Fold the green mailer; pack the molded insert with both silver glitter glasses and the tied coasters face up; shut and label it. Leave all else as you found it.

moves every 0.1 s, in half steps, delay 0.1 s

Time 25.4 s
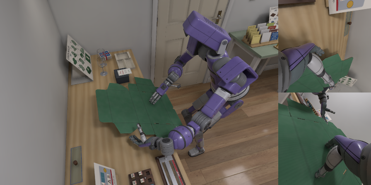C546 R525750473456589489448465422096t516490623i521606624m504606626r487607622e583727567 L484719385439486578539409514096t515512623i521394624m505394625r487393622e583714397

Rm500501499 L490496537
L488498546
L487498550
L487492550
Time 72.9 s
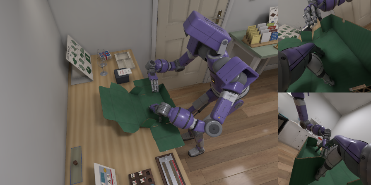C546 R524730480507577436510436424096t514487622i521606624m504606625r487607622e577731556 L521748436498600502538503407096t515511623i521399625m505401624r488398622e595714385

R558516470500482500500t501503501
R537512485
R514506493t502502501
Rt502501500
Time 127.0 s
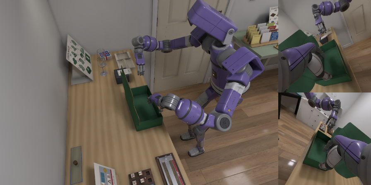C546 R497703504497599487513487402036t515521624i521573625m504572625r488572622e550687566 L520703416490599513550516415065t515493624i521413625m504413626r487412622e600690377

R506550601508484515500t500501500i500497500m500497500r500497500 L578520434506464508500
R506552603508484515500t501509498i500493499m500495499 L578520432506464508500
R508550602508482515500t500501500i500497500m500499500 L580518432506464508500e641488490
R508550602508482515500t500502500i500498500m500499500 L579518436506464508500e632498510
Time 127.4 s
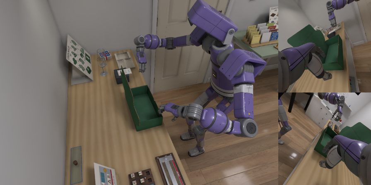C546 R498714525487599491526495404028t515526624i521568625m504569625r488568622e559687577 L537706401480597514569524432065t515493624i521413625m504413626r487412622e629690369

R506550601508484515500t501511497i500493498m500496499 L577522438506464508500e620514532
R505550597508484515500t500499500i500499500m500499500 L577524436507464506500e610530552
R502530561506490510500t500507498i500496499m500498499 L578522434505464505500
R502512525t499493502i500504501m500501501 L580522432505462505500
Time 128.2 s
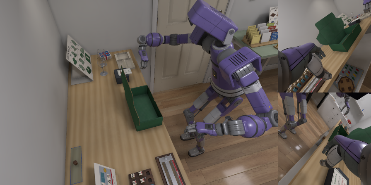C546 R499726550476597495539505408025t515527624i521566625m504567625r488567622e568684586 L567713375463592507589538475065t515493624i521413625m504413626r487412622e672700391

L553516458503476503500
L521510483502490501500
hold
hold
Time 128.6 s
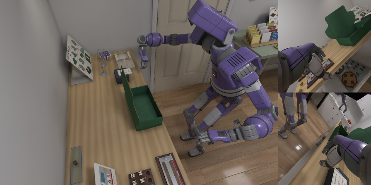C546 R499726550476597495539505408026t515526624i521567625m504567625r488567622e568684586 L579716365458591502591542494065t515493624i521413625m504413626r487412622e678702401

hold
hold
B500499500
B501496500
B502492500
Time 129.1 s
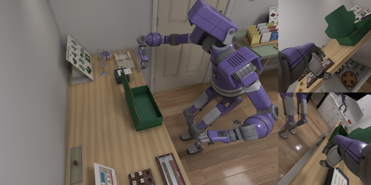C546 R499726550476597495539505408026t515526624i521567625m504567625r488567622e568684586 L579716365458591502591542495065t515493624i521413625m504413626r487412622e678702401

B503487501
B503483501
B504479501
B505476501
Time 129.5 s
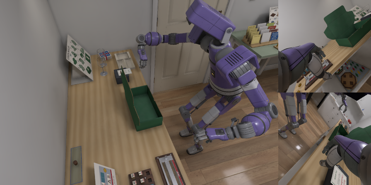C546 R497725553476597495539505408026t515526624i521567625m504567625r488567622e566684591 L578716368458591502591542495065t515493624i521413625m504413626r487412622e676702406

B506472502
B506468502
B507466502
B507465501
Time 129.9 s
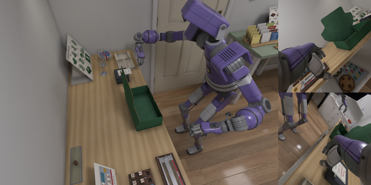C546 R491725564476597495539505408026t515526624i521567625m504567625r488567622e560684601 L573716379458591502591542495065t515493624i521413625m504413626r487412622e671702416

B508462501
B508461502
B508461502
B508462502
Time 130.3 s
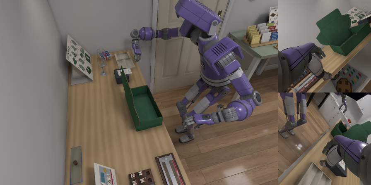C546 R484725578476597495540505408026t515526624i521567625m504567625r488567622e552684615 L566716393458591502591542496065t515493624i521413625m504413626r487412622e664702431

R501500498 B508462502
B508462502
B507464502
B507465502
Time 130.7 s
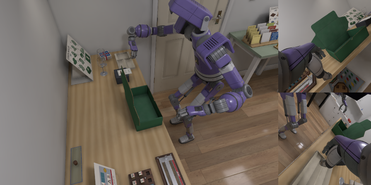C546 R476726591476597495540505409026t515526624i521567625m504567625r488567622e544684629 L559716408458591502591542496065t515493624i521413625m504413626r487412622e657702446

B507468502
B506472501
B505475501
B504478501
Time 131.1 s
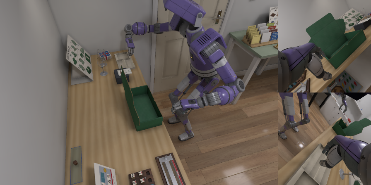C546 R469726603476597494541505409026t515526624i521567625m504567625r488567622e537684641 L553716420458591501591542497065t515493624i521413625m504413626r487412622e651702458

B504481501
B503486501
B502491500
B501495500
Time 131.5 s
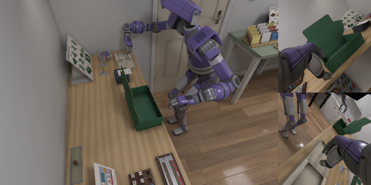C546 R465726610476597494541505409026t515526624i521567625m504567625r488567622e533684648 L550716427458591501591542497065t515493624i521413625m504413626r487412622e648702466

hold
hold
hold
hold
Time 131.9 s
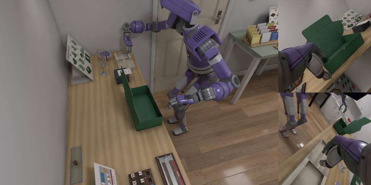C546 R464726611476597494541505409026t515526624i521567625m504567625r488567622e533684649 L549716428458591501591542497065t515493624i521413625m504413626r487412622e647702467

hold
hold
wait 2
R496530507503500488500
R491558512506502477500
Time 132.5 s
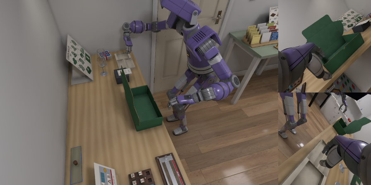C546 R464726611477597495541505409026t515526624i521567625m504567625r488567622e533684649 L549716428458591501591542497065t515493624i521413625m504413626r487412622e647702467

R489566511509502473500
R491560510508502477500
R496550507507500483500
R497542503505500491500
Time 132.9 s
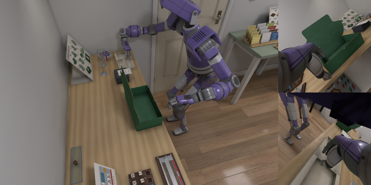C546 R463738614493600499541502409026t515526624i521567625m504567625r488567622e525687641 L549716428458591501591542497065t515493624i521413625m504413626r487412622e647702467

R498536501503500495500
R498532499501500496500
R500520500
hold
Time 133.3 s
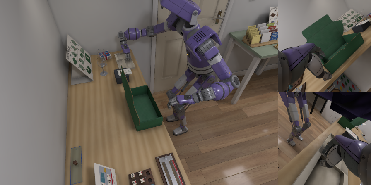C546 R463747614499600501541501409026t515526624i521567625m504567625r488567622e521689636 L549716428458591501591542497065t515493624i521413625m504413626r487412622e647702467

hold
Rt500503500i500498500m500497500r500496500
Rt500505500i500496500m500495500r500494500
Rt500505500i500496500m500495500r500494500
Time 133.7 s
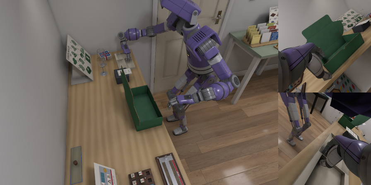C546 R463747614499600501541501409023t515527624i521566625m504566625r488565622e521689635 L549716428458591501591542497065t515493624i521413625m504413626r487412622e647702467

Rt500504500i500496500m500495500r500494500
Rt500504500i500496500m500495500r500494500
Rt500504500i500496500m500495500r500494500
Rt500504500i500496500m500495500r500494499
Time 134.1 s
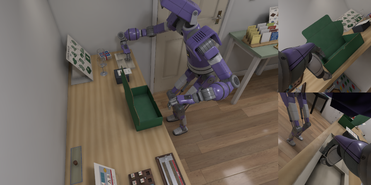C546 R463747614499600501541501409012t515533624i521561625m504559625r488558622e521689635 L549716428458591501591542497065t515493624i521413625m504413626r487412622e647702467

Rt500504500i500495500m500495500r500494499
Rt500504500i500495500m500495500
Rt500504500i500495500m500495500r500498500
Rt500504500i500495500
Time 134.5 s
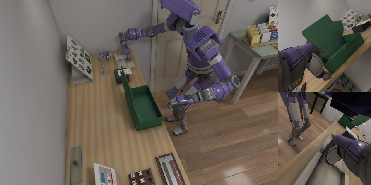C546 R463747614499600501541501409001t515538624i521555625m504553626r488551621e521689635 L549716428458591501591542497065t515493624i521413625m504413626r487412622e647702467

Rt500501500i500498500m500499500r500499500
Rt501514495i499493497m500496498r500497500
Rt503527487i499486493m501492495r500497500
Rt505535481i499481490m501489494
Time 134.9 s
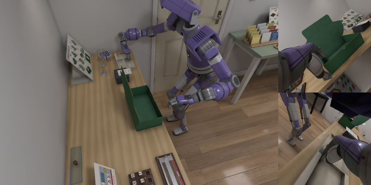C546 R463747614499600501541501409000t515540624i521553625m504551626r488549622e521689635 L549716428458591501591542497065t515493624i521413625m504413626r487412622e647702467

R500498500t504533482m501490494r501495498
R501486496499500498500t504533482i499480490m500489494
R500472492495500497500
R499460489493500496500i500479489
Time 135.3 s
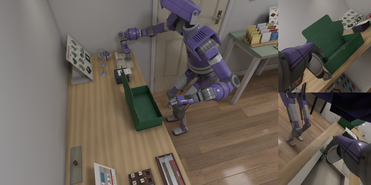C546 R463745614500600500541500409000t516542624i519553625m502550625r488547621e521689635 L549716428458591501591542497065t515493624i521413625m504413626r487412622e647702467

R501454490493500496500
R503444488495500497500
R504438486497500497500
R504434486496500499500e500480516
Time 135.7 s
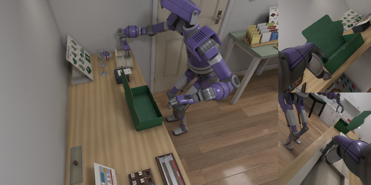C546 R464735611502600496541495409000t516542624i521554625m502549625r488547621e521687637 L549716428458591501591542497065t515493624i521413625m504413626r487412622e647702467

R503434488e501472521
R504444493e497472518
R502452494499500498500e496476514
R501472496t502532483e498486508
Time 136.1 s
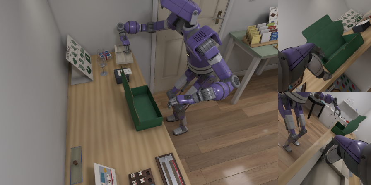C546 R464722609502600495541494409000t516542624i521554625m502549625r488547621e521682640 L549716428458591501591542497065t515493624i521413625m504413626r487412622e647702467

hold
hold
hold
R514496479496488501500
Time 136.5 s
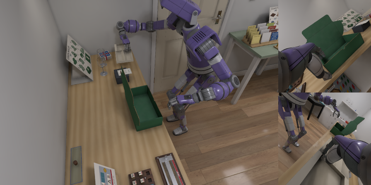C546 R464720609503600494541493409000t516541624i521554625m502549625r488547621e520680641 L549716428458591501591542497065t515493624i521413625m504413626r487412622e647702467

R531492454492478500500e503498505
R541492432492480500500e509500506
R544494423494488498500e510510503
R547500411e511520499
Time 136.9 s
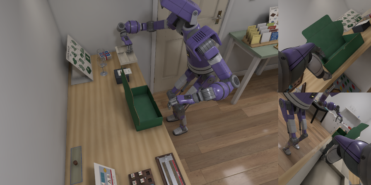C546 R470718600504599491550490414000t516541624i521554625m502549625r488547621e521680642 L549716428458591501591542497065t515493624i521413625m504413626r487412622e647702467

R548502405t501532482i498478489m503490494r500498499
R549498403
R547498401
R543500402
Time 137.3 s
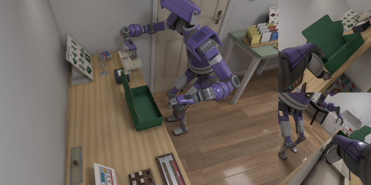C546 R481718578505599490553489416000t516542623i521554625m502549625r488547621e523684641 L549716428458591501591542497065t515493624i521413625m504413626r487412622e647702467

R541500399
R538500398
R534500397
R530500394t500532483m503489494
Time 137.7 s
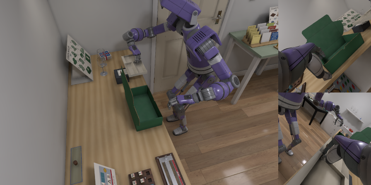C546 R489718557505599490552489416000t516542623i521554625m502549625r488547621e520690633 L549716428458591501591542497065t515493624i521413625m504413626r487412622e647702467

R529498398
R532500395m502490495
R529500398m499492496
R530500394
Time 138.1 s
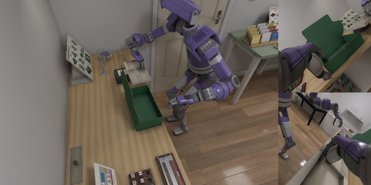C546 R495718538505599490552489416000t517542624i521554625m507550625r488547621e515695619 L549716428458591501591542497065t515493624i521413625m504413626r487412622e647702467

R530498394
R532498397
R532500397
R531500399t499531483m499491495r501497498
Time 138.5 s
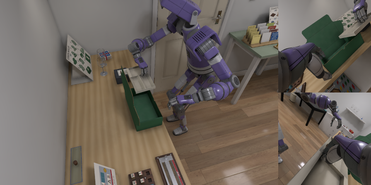C546 R502718513505599490553489416000t516542624i521554625m506550626r487547621e512697601 L549716428458591501591542497065t515493624i521413625m504413626r487412622e647702467

R530500404499500502500
R518498441
Rm501490494
R500500500
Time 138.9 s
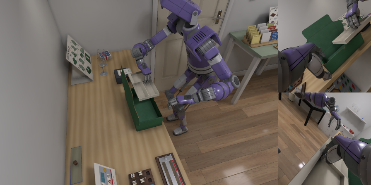C546 R507718497505599490553489416000t516542623i521554625m503550625r488547621e511697586 L549716428458591501591542497065t515493624i521413625m504413626r487412622e647702467

hold
hold
B501503500
B502509500
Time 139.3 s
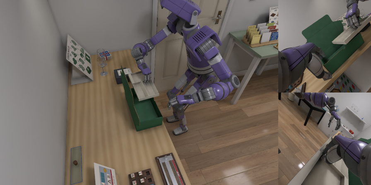C546 R507718497504599490552489416000t516542624i521554625m504550625r488547621e511697586 L549716428458591501591542497065t515493624i521413625m504413626r487412622e647702467

B503517500
B504524500
B505529501
B506532501
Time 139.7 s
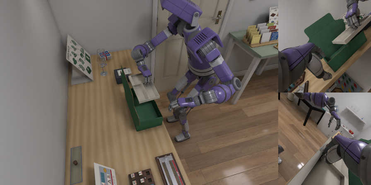C546 R508718489504599490552489416000t516542624i521554625m504550625r488547621e512697580 L550716420458591501591542497065t515493624i521413625m504413626r487412622e648702460

B507534501
B507535500
B507535500
B506533500
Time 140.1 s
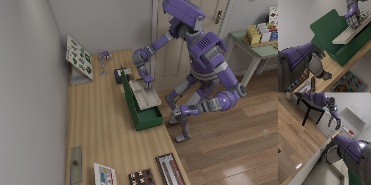C546 R509718474505599490553489416000t516542624i521554625m504550625r488547621e513697565 L551716406458591501591542497065t515493624i521413625m504413626r487412622e649702446

B506529501
B505524501
Rt498531483i498477488 B504518500
B502511500
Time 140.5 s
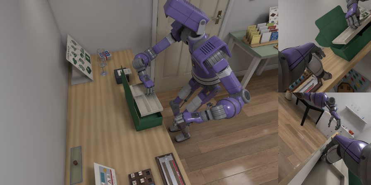C546 R510718462505599490553489416000t516542624i521554625m504550625r488547621e514697552 L553717393458591501591542497065t515493624i521413625m504413626r487412622e651702434

B501505500
hold
hold
hold
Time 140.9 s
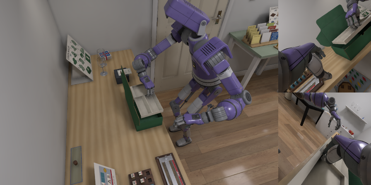C546 R510718460504599490553489416000t516542623i521554625m504550625r488547621e515697549 L553716392458591501591542497065t515493624i521413625m504413626r487412622e651702431

hold
hold
hold
hold
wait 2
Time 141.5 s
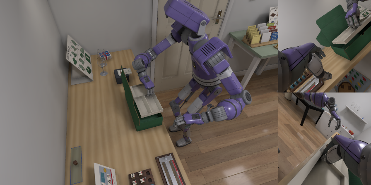C546 R510718460505599490553489416000t516542623i521554625m504550625r488547621e515697549 L553716392458591501591542497065t515493624i521413625m504413626r487412622e651702431

hold
R486508496498502499500
R474518495498504501500
R478532496498504501500
R488542497
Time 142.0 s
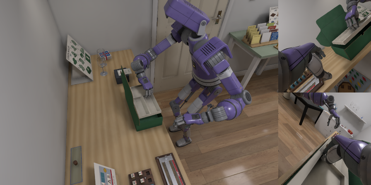C546 R508720460504599489552488415000t516542623i521554625m504550625r488547621e515697549 L553716392458591501591542497065t515493624i521413625m504413626r487412622e651702431

R494556498
R494562498
R496564499
R496560499
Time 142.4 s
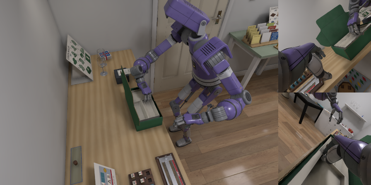C546 R506733459504599488551488415000t516542623i521554625m504550625r488547621e518701549 L553716392458591501591542497065t515493624i521413625m504413626r487412622e651702431

R498552499
R500542500
R500534500t498530484i498476488m501489494r500498499
R500530500t498523489i499482492m501492496
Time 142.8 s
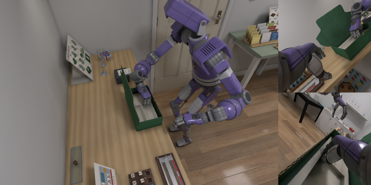C546 R505742459504599488551488415000t516542623i521554625m504550625r488547621e521704549 L553716392458591501591542497065t515493624i521413625m504413626r487412622e651702431

R500518500t499508497i500494498m501497499r500499500
Rt501500500i501501500m502501500r500501500
Rt501499500i502501500m501501500r500502500
Rt500499500i500502500m500502500r500503500
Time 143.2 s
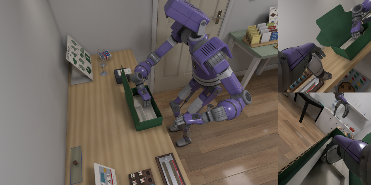C546 R505746459504599488551488415000t516540624i520555626m503551626r487547621e522705548 L553716392458591501591542497065t515493624i521413625m504413626r487412622e651702431

Rt499498500i500502500m500503500r500503500
Rt499495500i500505500m500507500r500507500
Rt499491500i500507500m500511500r500513500
Rt500493500r500512501
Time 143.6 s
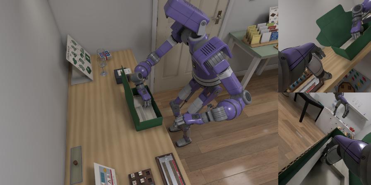C546 R506746459504599488551488415007t515536624i520559626m503556625r487554621e522705549 L553716392458591501591542497065t515493624i521413625m504413626r487412622e651702431

Rt500496500m501505500
hold
Ri501500500
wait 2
R500476500t500496501i500504500m500504500r500504500
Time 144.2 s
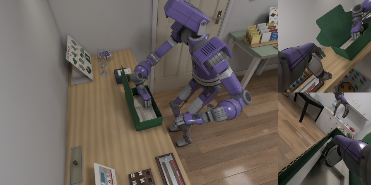C546 R505746459504599488551488415018t515530624i521564626m504563625r487564622e522705549 L553716392458591501591542497065t515493624i521413625m504413626r487412622e651702431

R502452501500502500500
R504432501502504501500t500497500
R508428502504506499500
R510426503504508499500t500494500i500505500m500506500r500506500
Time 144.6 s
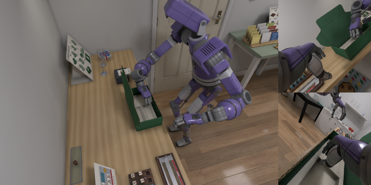C546 R506738459503599489550488414025t515527625i521567626m504567625r487567622e520703550 L553716392458591501591542497065t515493624i521413625m504413626r487412622e651702431

R512430503504510499500t500488500i500511500m500511500r500511500
R512440503506510500500t500484500i500515500m500515500r500512500
R510452501506508500500i500512500m500512500r500512500
R508474500t500493500
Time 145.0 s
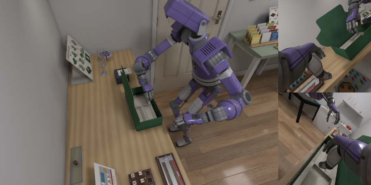C546 R508723460503600492544492410047t515516625i521578626m504578626r487577622e516699550 L553716392458591501591542497065t515493624i521413625m504413626r487412622e651702431

hold
hold
hold
hold
Rt500498500i500503500m500501500r500499500
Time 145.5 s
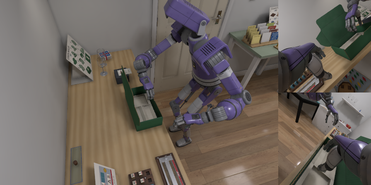C546 R509720460503600493542493410060t515509625i521584626m504585626r487585622e516698550 L553716392458591501591542497065t515493624i521413625m504413626r487412622e651702431

Rt500491501i501510501m500507501r500484495
Rt500484499i502514500m501514500r502462477
Rt500482498i502517498m502518500r502460458
Rm502515499r500475456
Rm501508499r501493470
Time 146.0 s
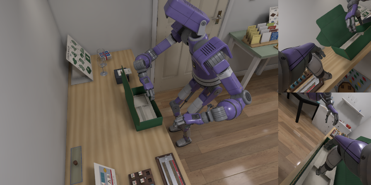C546 R509720460503600493542493410090t515494624i523600626m505598626r489547598e516698550 L553716392458591501591542497065t515493624i521413625m504413626r487412622e651702431

Rr501498489
Rr501500494
R497498503498502499500t500501501i500498501m500498500
R486496523493514494500
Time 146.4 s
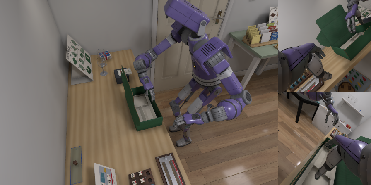C546 R509720460503600493542493410096t515488623i523606624m506606625r490539569e516698550 L553716392458591501591542497065t515493624i521413625m504413626r487412622e651702431

R474494545486526490500
R466496557482532489500
R466494559480532489500
R466494557480532489500
